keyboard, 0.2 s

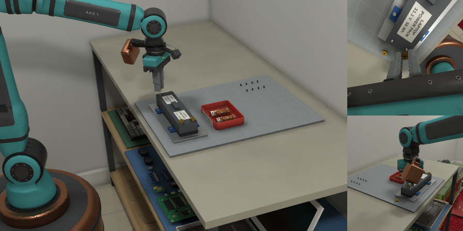R -105 810 1778, 0 100 0, -42 0 -91, 14. Camera 898, -3 46 89, 100 7 0

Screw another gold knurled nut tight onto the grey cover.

> d1 f2 s2 q6 x14
